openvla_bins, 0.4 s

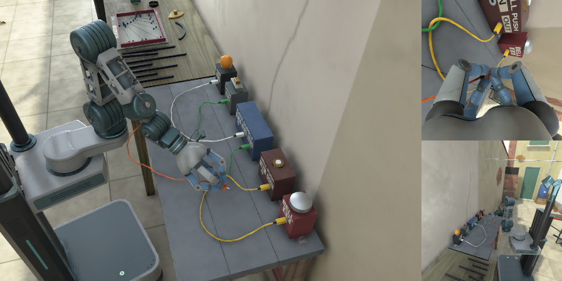R 29 128 1116, 74 66 16, 6 17 -98, 6, tips 0 -19 155, 10 0 152, 0 7 152, -18 0 155. Camera 990, 0 -70 -71

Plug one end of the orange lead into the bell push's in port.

143 114 147 128 88 87 0 128 128 128 128 128 128 128 128 128 128 128 128
